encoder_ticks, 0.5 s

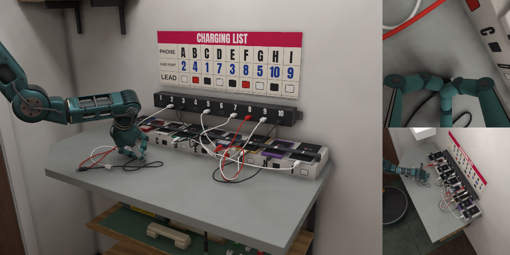R joints 6 19 70 34 -97 28, 544 46 6, 47 17 -86, 69 -68 25, 4, tips 0 -14 136, -1 -1 130, -14 8 136. Torso joints 786. Base. Camera 145 -1018 491, 46 82 -33, 87 -50 -3
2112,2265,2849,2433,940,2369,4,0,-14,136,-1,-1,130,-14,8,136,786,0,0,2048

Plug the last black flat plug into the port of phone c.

2113,2259,2880,2435,920,2378,0,0,-5,130,-4,-2,128,-1,1,127,786,0,0,2048
